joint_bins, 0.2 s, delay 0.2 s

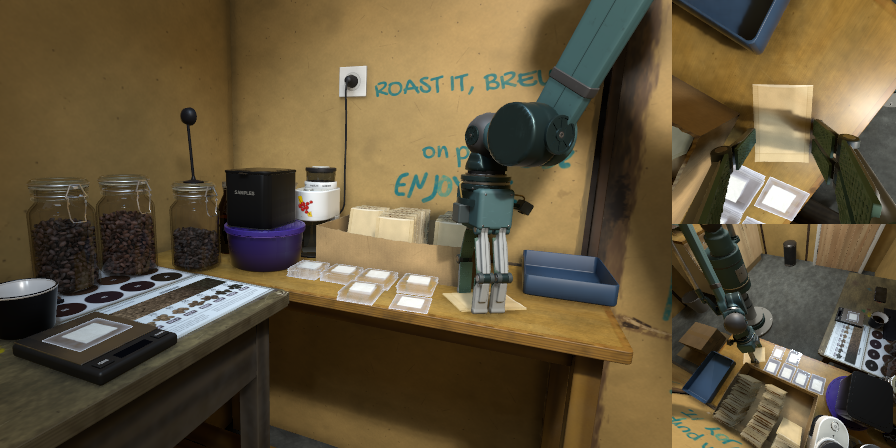R joints 45 51 149 0 90 -75, 628 -592 740, 0 0 -100, -51 86 0, 95. Torso joints 192. Camera 569 243 1021, 39 -90 -19, -92 -40 2

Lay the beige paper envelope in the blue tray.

128 128 128 128 128 128 133 128
